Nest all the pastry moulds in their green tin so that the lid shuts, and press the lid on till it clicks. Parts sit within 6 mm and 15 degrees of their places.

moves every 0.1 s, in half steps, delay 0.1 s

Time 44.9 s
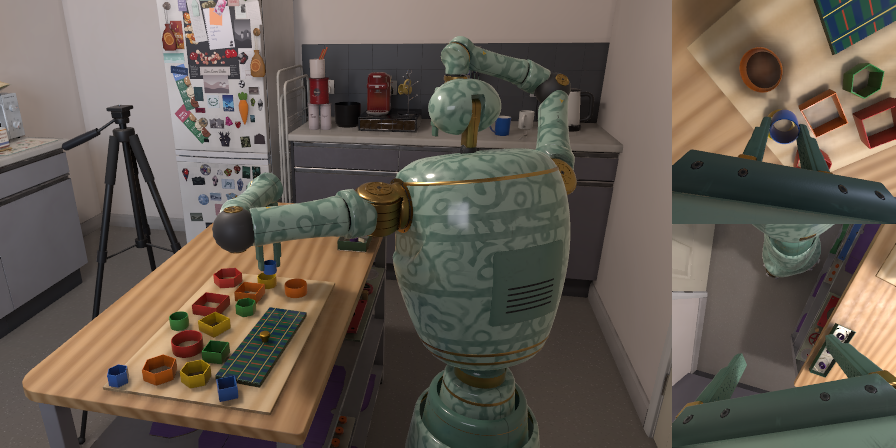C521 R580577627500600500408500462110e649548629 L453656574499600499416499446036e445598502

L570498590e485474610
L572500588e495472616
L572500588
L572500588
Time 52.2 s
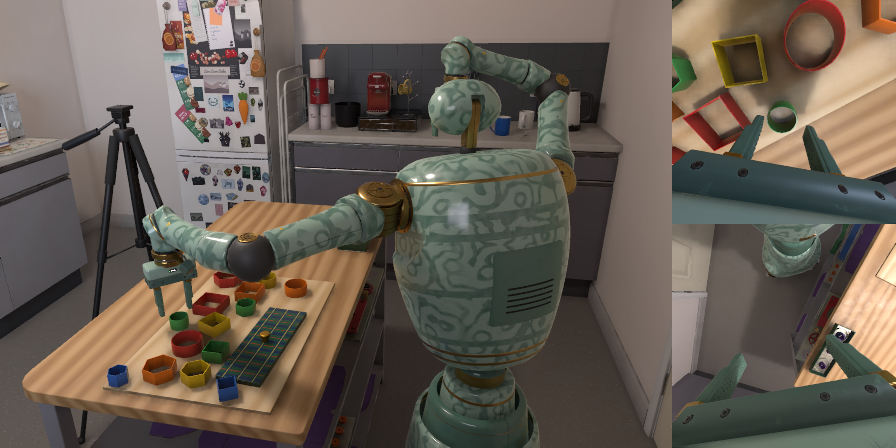C521 R580577627500600500408500462110e649548629 L400661525500600500416500446055e457605479

L503530503
L501532501
L500520500
L500506500500500500484
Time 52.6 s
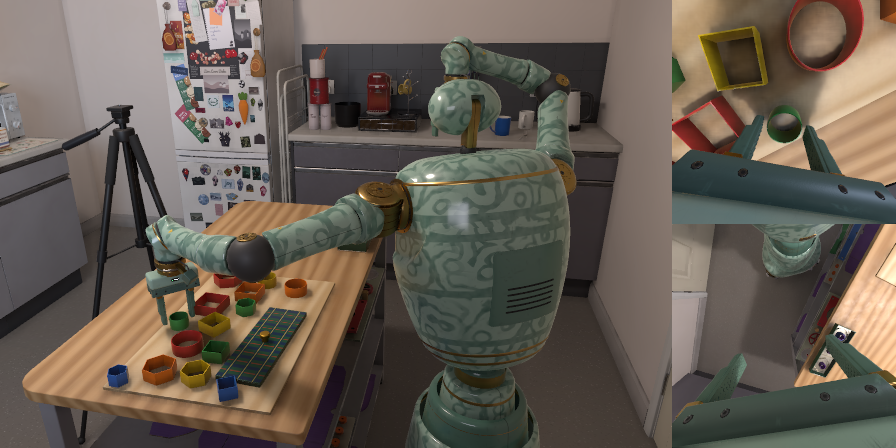C521 R580577627500600500408500462110e649548629 L400668526500600499416500446055e457606479

hold
L501502499
hold
L501500499500500500494
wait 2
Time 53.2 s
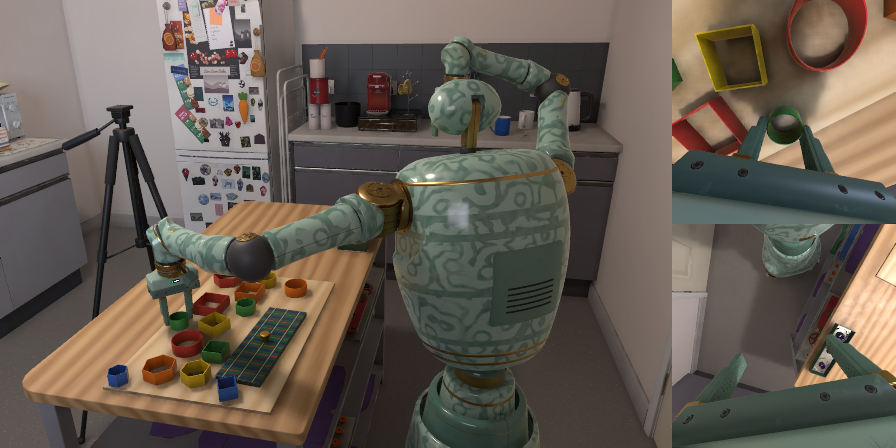C521 R580577627500600500408500462110e649548629 L400668526500600499416499446044e456606480

L501466499501500499500e503504497
L504438501
L520446520
L538470542
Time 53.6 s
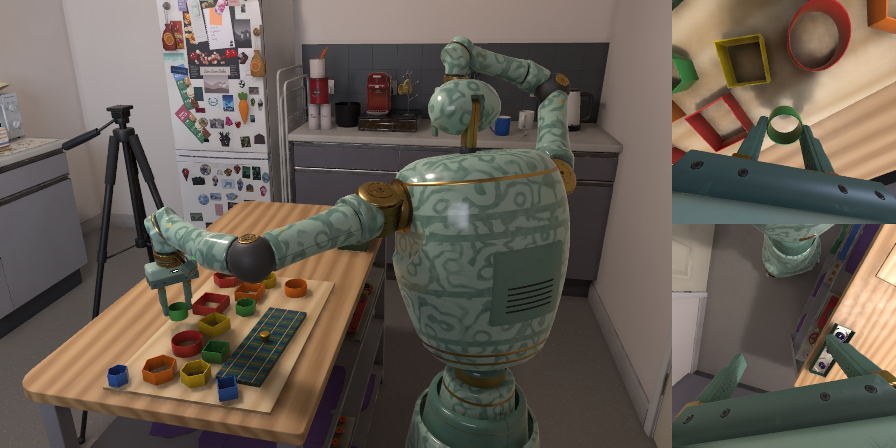C521 R580577627500600500408500462110e649548629 L401660526500600500416500446044e457606479

L554484562500500500500
L568488574e492496509
L575490581e487496518
L574492582e483490528
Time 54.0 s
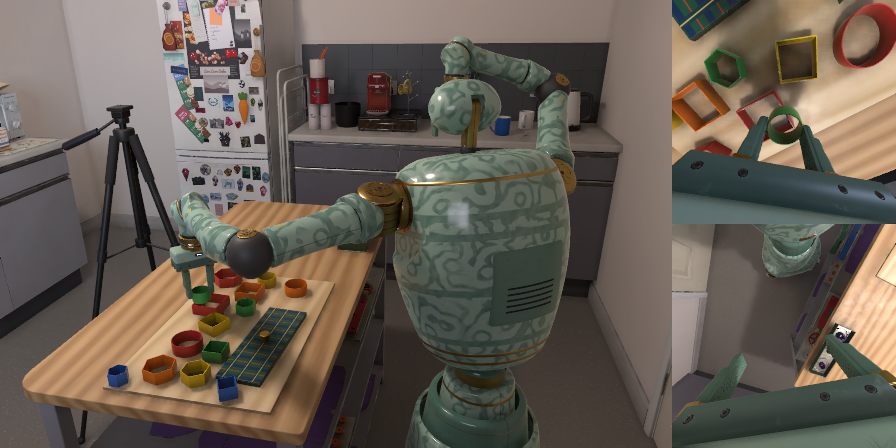C521 R580577627500600500408500462110e649548629 L414657540499600500416499446044e456604480

L574494582e478488534
L574494582e475488540
L577494582e473488548
L577496582
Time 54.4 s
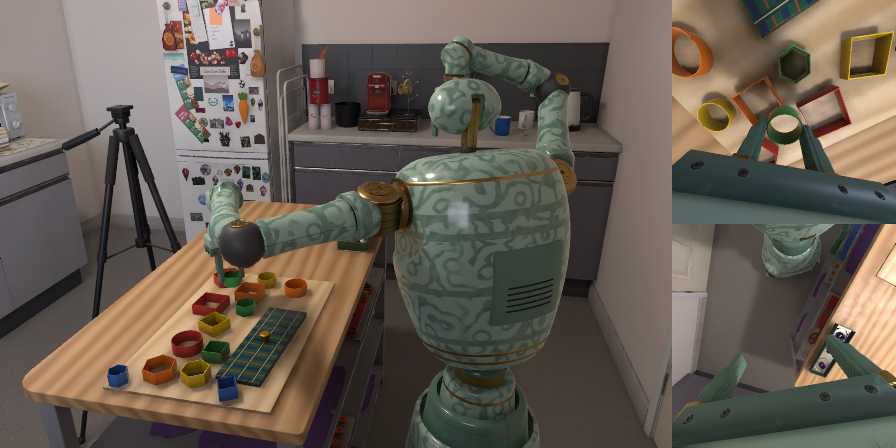C521 R580577627500600500408500462110e649548629 L430656559499600500416499446044e451601487

L574498582
L574496582
L574496582
L573496581
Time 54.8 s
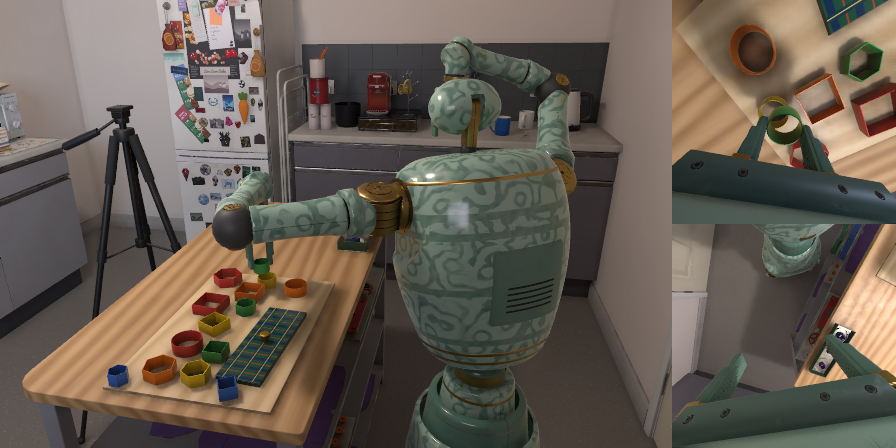C521 R580577627500600500408500462110e649548629 L447655577500600500416500446044e445598501

L575498581
L575498581
L574498582e497480602
L574498582
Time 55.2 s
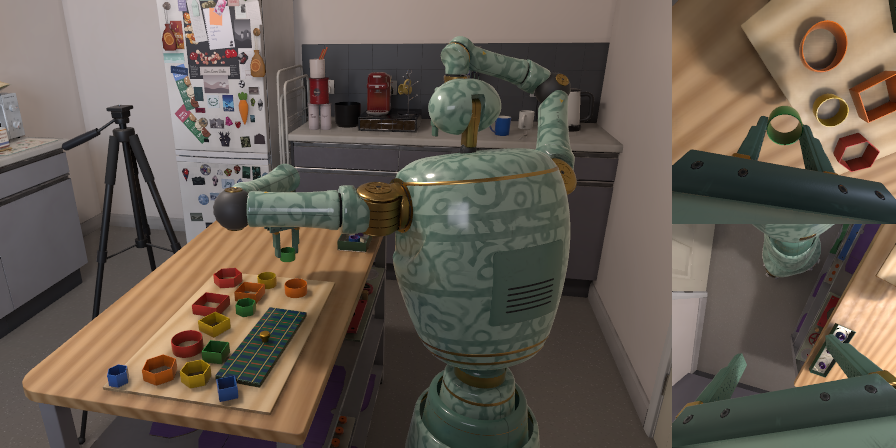C521 R580577627500600500408500462110e649548629 L463656594500600500416500446044e441596522

L571498582
L571500582
L573500584
L574500582
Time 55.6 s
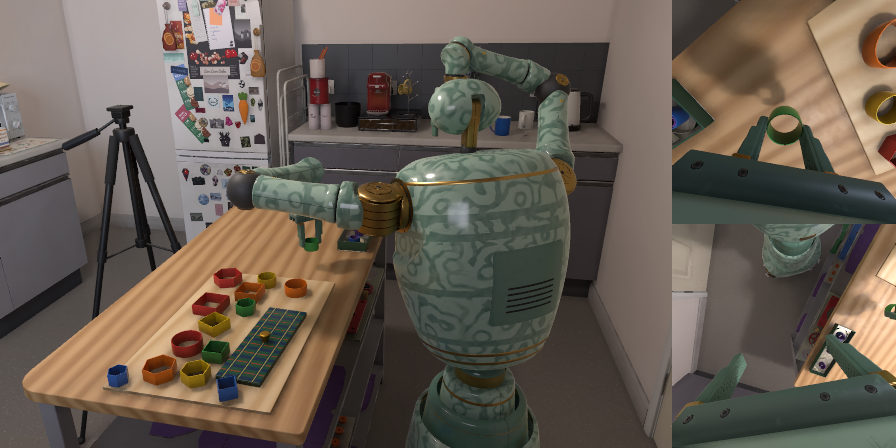C521 R580577627500600500408500462110e649548629 L479656612500600499416500446044e444592545

L574502582
L573502584
L571502582
L570502581
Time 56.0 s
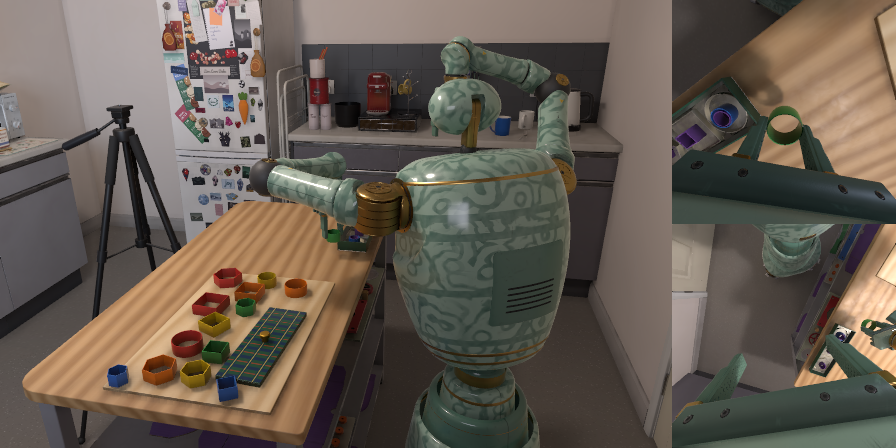C521 R580577627500600500408500462110e649548629 L496657630500600499416500446044e454591567

L565502574
L555504565
L538504547
L523502528
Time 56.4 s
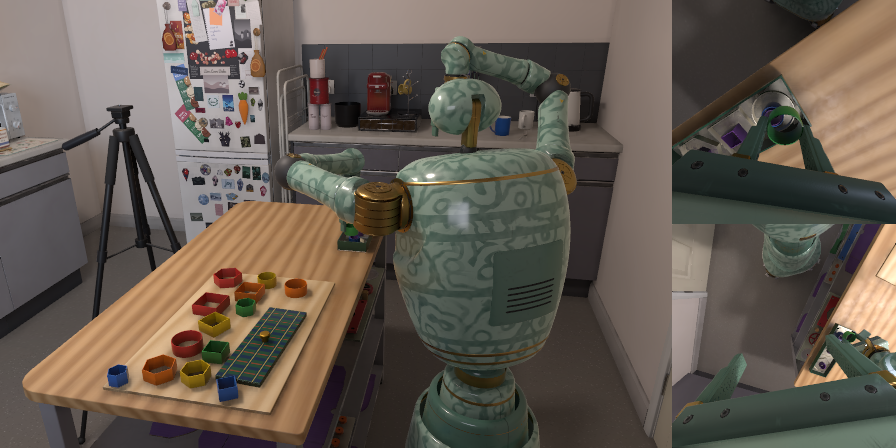C521 R580577627500600500408500462110e649548629 L509658645500600499416500446044e468592583

L509500511
hold
hold
hold
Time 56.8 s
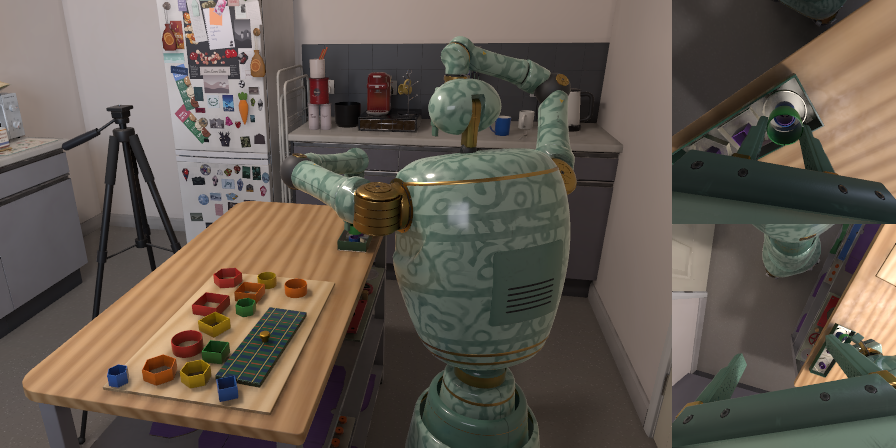C521 R580577627500600500408500462110e649548629 L511658647500600500416500446044e471593586

hold
L499510501
L497522503
L497528503
L499528501
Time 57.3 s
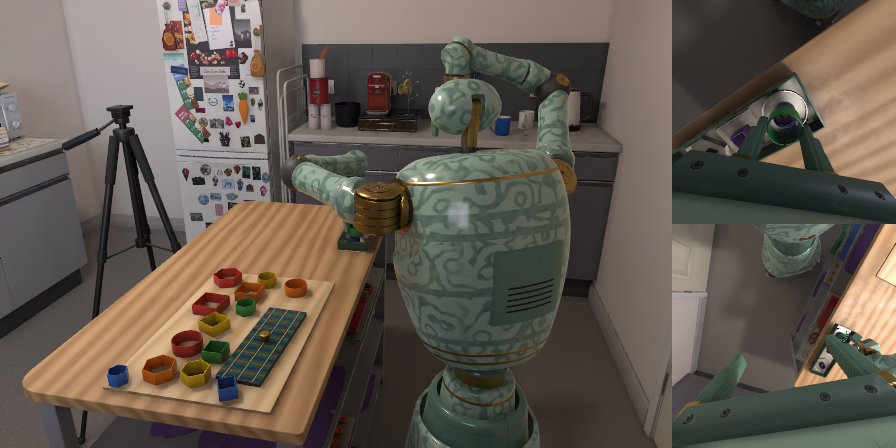C521 R580577627500600500408500462110e649548629 L511661648500600500416500446044e471594587

L500532500
L501536499
L500528497
L499514499
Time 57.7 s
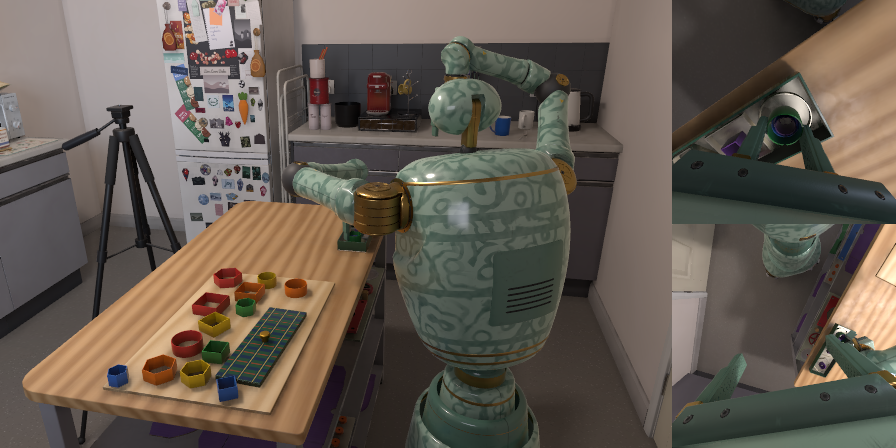C521 R580577627500600500408500462110e649548629 L511668648500600500416500446044e472599587

hold
hold
hold
L501502499500500500510
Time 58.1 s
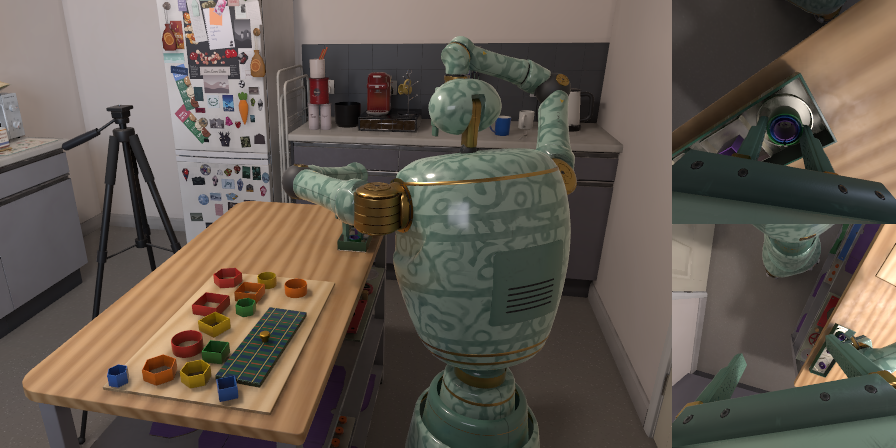C521 R580577627500600500408500462110e649548629 L511670648500600500416500446044e472600587

L501502499500500500506
L500496500
L503472500
L498448496
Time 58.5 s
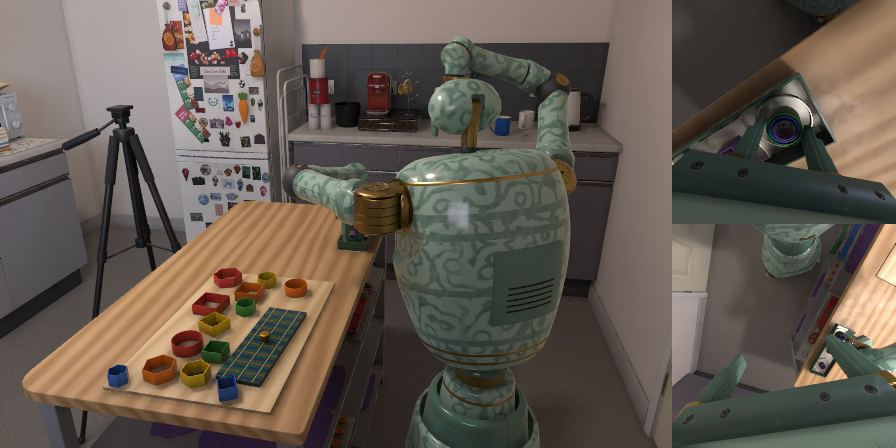C521 R580577627500600499408500462110e649548629 L511669648500600500416500446050e472600587

L484454475500502500500
L469472454500504500497
L452482433500504500500
L441488415497504500500
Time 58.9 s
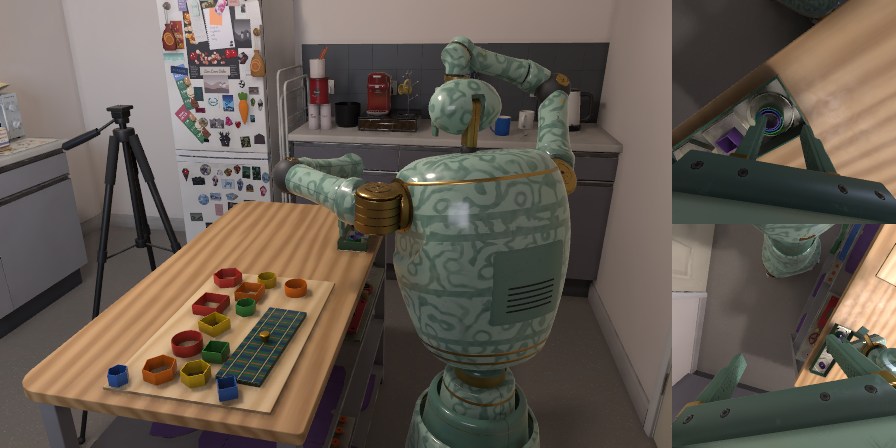C521 R580577627500600499408500462110e649548629 L506661641500600501415501448047e466594582

L435492407497504500500
L434494406
L435496407499504499500
L437496406
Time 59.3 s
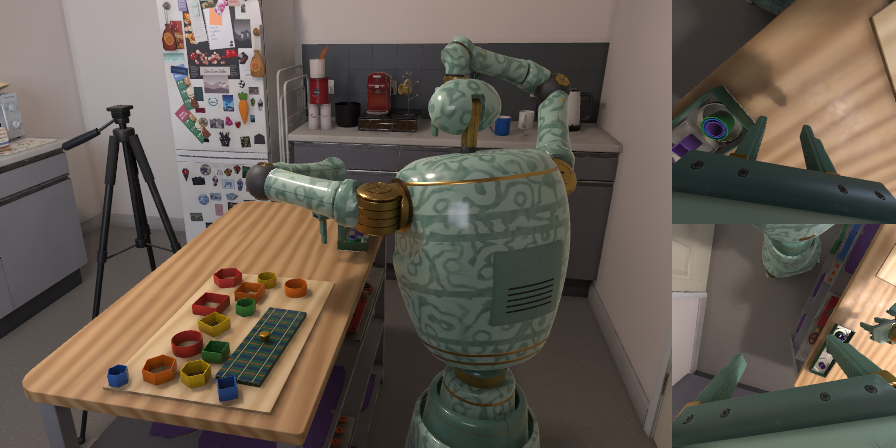C521 R580577627500600499408500462110e649548629 L492659622500600501413501450047e452593564

L435498404499504501500
L435498407499506501500
L435498407
L435498407497504500500
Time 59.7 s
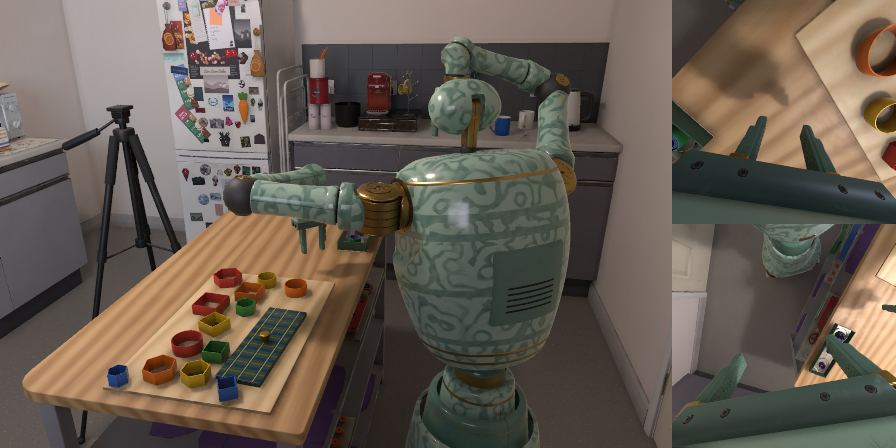C521 R580577627500600499408500462110e649548629 L477658602500600501412501453047e443594541

L435498407497504500500
L435498407497504500500
L435500407499504501500
L434500406499504501500
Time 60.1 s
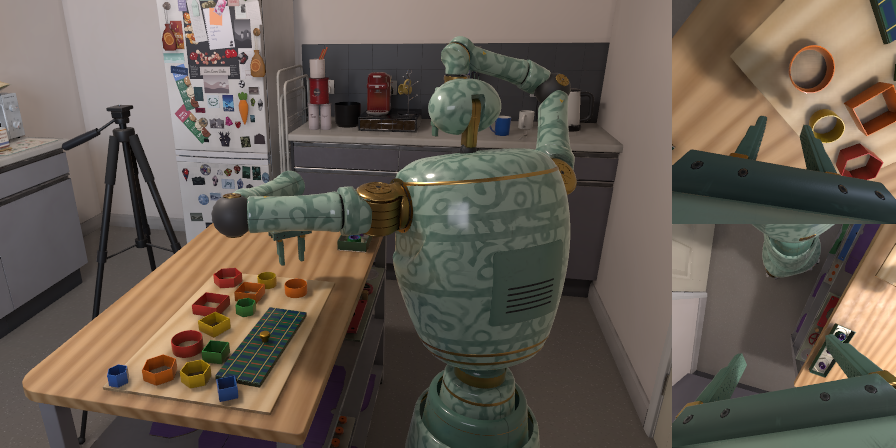C521 R580577627500600499408500462110e649548629 L461658580500600501410501456047e443598508

L434500406499504501500
L435500407497504500500
Re500500500 L434500409497504500500e545520411
L432500407499504501500e548524419
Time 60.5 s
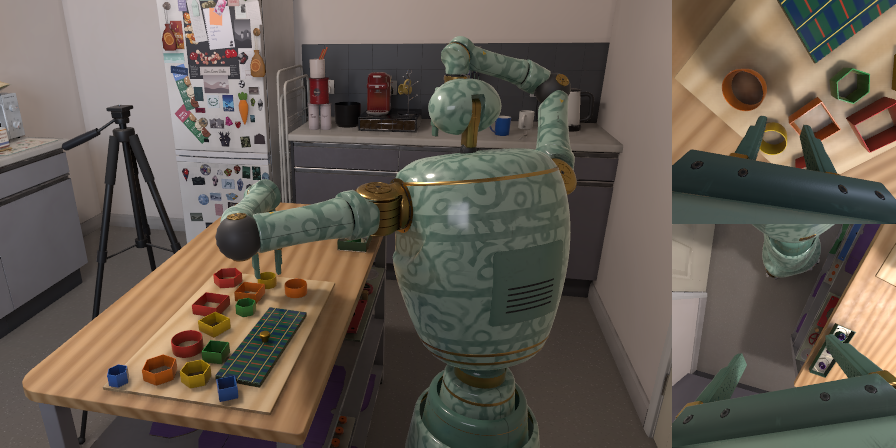C521 R580577627500600499408500462110e649548629 L449658562500600500409501459047e449600491

L434502406499504501500e549522431
L434502406499504501500e546518442
L434502409499504501500e543518452
L432502407499504501500e540516458
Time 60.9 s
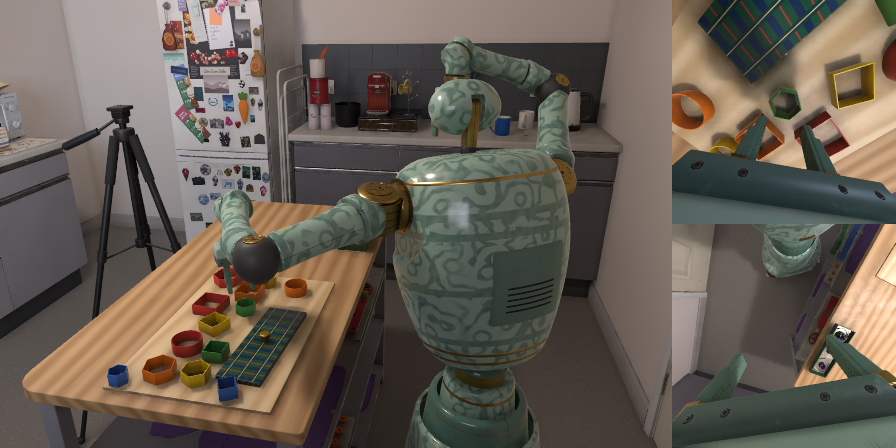C521 R580577627500600499408500462110e649548629 L434658542500600501408500461047e460605475

L434502406499504501500e535514467
L434502406499504501500e528514474
L434502406499504501500e522520485
L434502406499504501500e512516492
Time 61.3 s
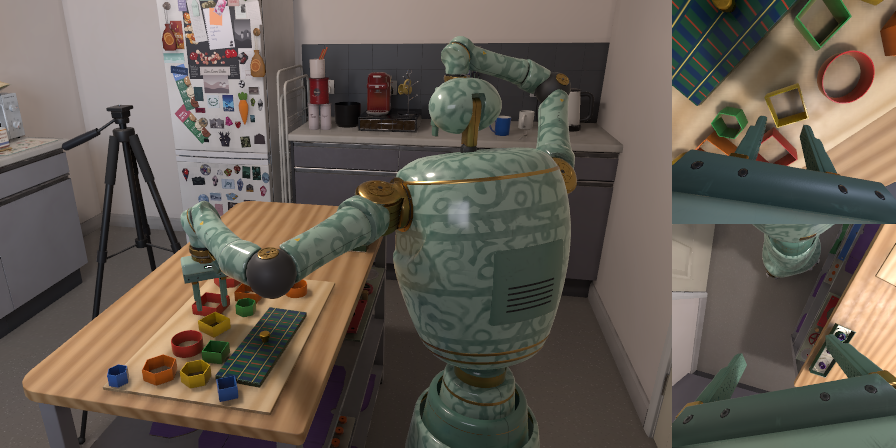C521 R580577627500600500408500462110e649547629 L420658522500600501407500464047e468608468

L432504407499504501500e505518497
L432502407499504501500e499512504
L434504406499504501500e495512509
L434504406499504501500e487508515
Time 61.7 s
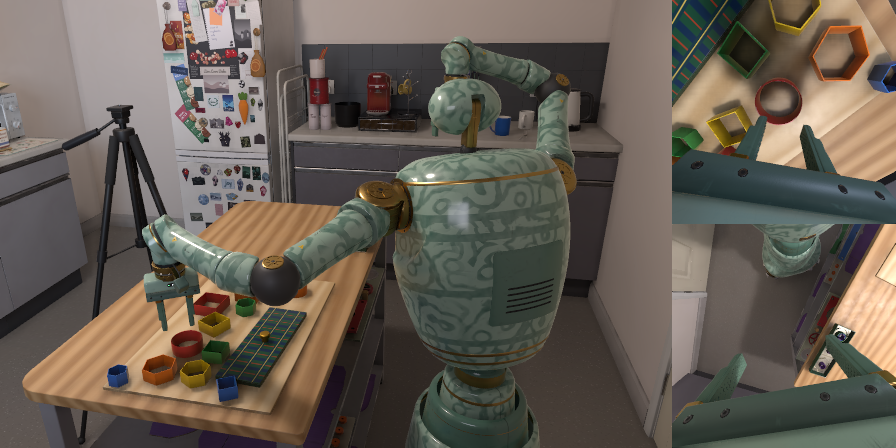C521 R580577627500600500408500462110e649548629 L405659502501600501405501467047e469612467

L431504406497504503500e476506524
L432504407497504503500e468504533
L440506417499504501500
L449506431499504501500
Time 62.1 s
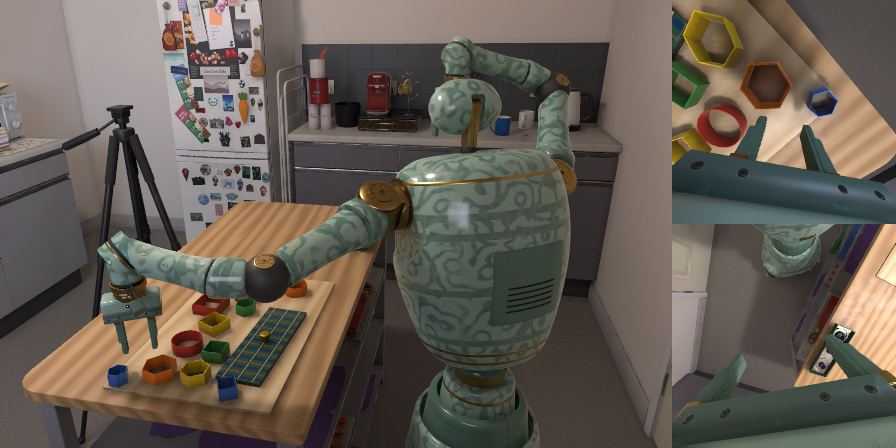C521 R580577627500600500408500462110e649548629 L390660481501600501404501471047e462612474

L465504450497504503500
L478502467
L489500482
hold
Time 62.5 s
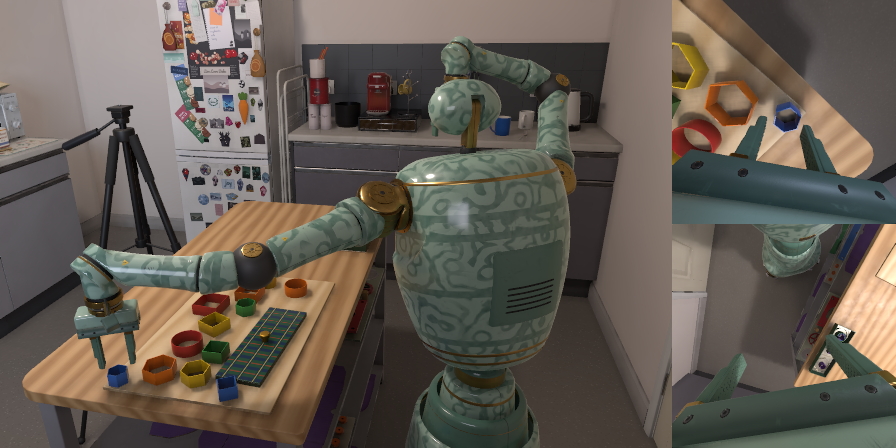C521 R580577627500600500408500462110e649548629 L384661474500600501404501473047e457610480

hold
hold
L500510500
L497520500
